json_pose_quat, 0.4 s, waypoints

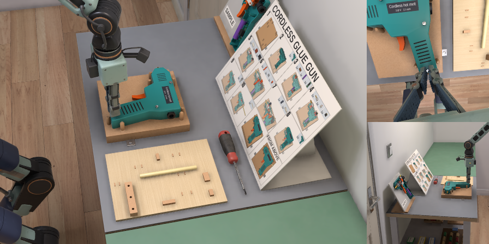R 409 -70 902, 0 0 -100, 16 -99 0, 7. Base. Camera 338 -1027 1880, 17 66 -73, 97 -23 3
{"arm": {"position": [0.409, -0.070, 0.902], "rotation": [0.001, -0.997, -0.078, 0.000], "gripper": 0.007}, "base": [0.000, 0.000, 0.000]}

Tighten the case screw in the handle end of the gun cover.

{"arm": {"rotation": [0.000, -0.997, -0.078, 0.000], "gripper": 0.022}}
